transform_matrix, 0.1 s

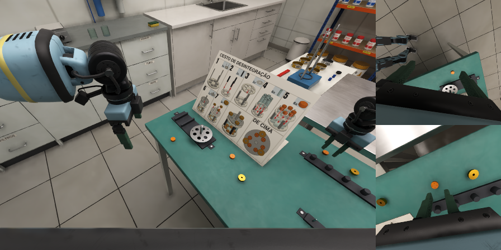R 474 -543 45, -1 0 -100, -88 -48 1, 30. L 445 165 195, 1 -1 -100, 100 -1 1, 110. Base. Head 0 47. Camera 121 0 561, 68 0 -73, 0 -100 0
right matrix: 0.482 -0.876 -0.011 0.474 -0.876 -0.482 -0.002 -0.543 -0.003 0.010 -1.000 0.045; gripper: 0.030
left matrix: 0.011 1.000 0.011 0.445 1.000 -0.011 -0.008 0.165 -0.008 0.011 -1.000 0.195; gripper: 0.110
base: 0.000 0.000 0.000
head: 0.001 0.821

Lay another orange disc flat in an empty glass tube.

right matrix: 0.444 -0.896 -0.002 0.480 -0.896 -0.444 -0.010 -0.551 0.008 0.006 -1.000 0.042
left matrix: 0.011 1.000 0.011 0.445 1.000 -0.011 -0.009 0.165 -0.009 0.011 -1.000 0.195
